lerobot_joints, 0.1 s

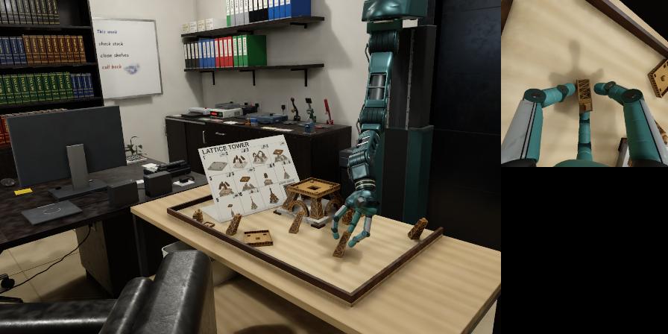R joints -23 32 45 24 -41 97, 619 201 67, 45 -19 -87, -17 -98 13, 36, tips 0 -26 153, 23 13 153, -22 13 152. Torso joints 767. Base. Camera 1535 806 594, -64 -72 -26, -74 68 -4
{"j1.pos": -22.6, "j2.pos": 32.2, "j3.pos": 44.7, "j4.pos": 24.3, "j5.pos": -40.6, "j6.pos": 97.1, "grip.pos": 24, "thumb_x.pos": 0.0, "thumb_y.pos": -26.3, "thumb_z.pos": 152.9, "index_x.pos": 22.7, "index_y.pos": 13.1, "index_z.pos": 152.7, "middle_x.pos": -22.3, "middle_y.pos": 12.9, "middle_z.pos": 152.1, "t1.pos": 766.5, "forward.pos": 0.0, "left.pos": 0.0, "turn_left.pos": 0.0}

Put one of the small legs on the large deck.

{"j1.pos": -22.6, "j2.pos": 32.5, "j3.pos": 43.6, "j4.pos": 24.8, "j5.pos": -39.9, "j6.pos": 96.5, "grip.pos": 24, "thumb_x.pos": 0.0, "thumb_y.pos": -26.5, "thumb_z.pos": 152.9, "index_x.pos": 23.0, "index_y.pos": 13.0, "index_z.pos": 152.0, "middle_x.pos": -22.8, "middle_y.pos": 12.8, "middle_z.pos": 152.2, "t1.pos": 766.5, "forward.pos": 0.1, "left.pos": 0.0, "turn_left.pos": 0.0}
